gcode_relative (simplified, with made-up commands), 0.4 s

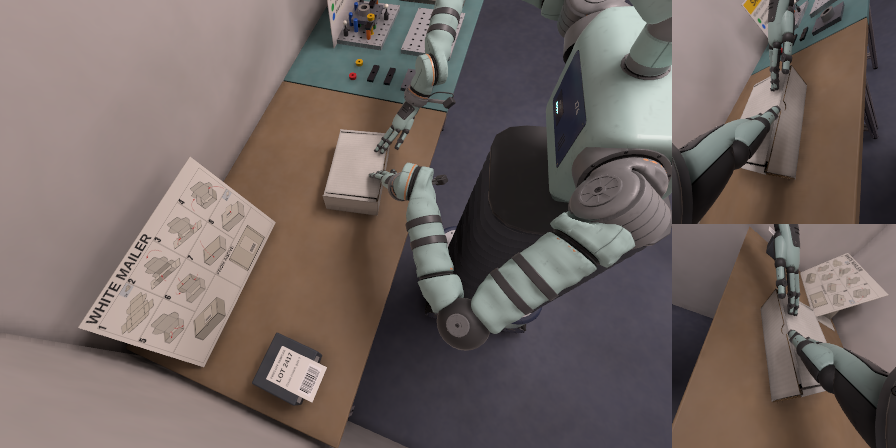R 404 -98 82, -6 -6 -100, 70 71 -8, 24, tips 47 87 62, 22 120 82, 3 128 87. L 403 101 81, -6 6 -100, -71 70 9, 25, tips 47 -87 63, 23 -120 82, 3 -129 85. Base. Camera 360 573 896, 20 -41 -89, -97 -21 -12

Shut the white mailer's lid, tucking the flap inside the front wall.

T1 G91 G1 X0.1 Y-0.6 Z-8.5 A0.0 B0.0 C0.0 S24.0
T1 M100 (middle) 0.8 0.7 -2.0
T2 G91 G1 X0.0 Y-1.0 Z-8.6 A0.0 B0.0 C0.0 S24.7
T2 M100 (middle) 0.0 1.1 1.1
